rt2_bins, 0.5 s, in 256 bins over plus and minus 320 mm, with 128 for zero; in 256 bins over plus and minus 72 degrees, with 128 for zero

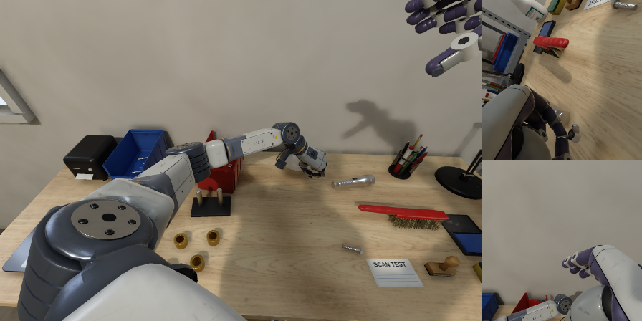R 436 96 599, -22 73 -64, 84 47 26, 96, tips 15 -12 123, 21 106 124, 4 106 125, -13 107 122, -28 104 102. L 686 246 78, 32 2 -95, -29 95 -8, 0, tips 17 -37 106, 19 -50 108, 7 -45 62, -10 -42 56, -22 -42 51. Base. Camera 109 59 649, 53 51 -68, 70 -71 0

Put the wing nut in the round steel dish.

0 128 128 128 128 128 128 0 128 128 128 128 128 128 128 128 128 128 128 128 128 128 128 153 163 129 133 131 177 255 128 128 128 128 128 128 128 128 128 128 128 128 128 128 128 128 128 128
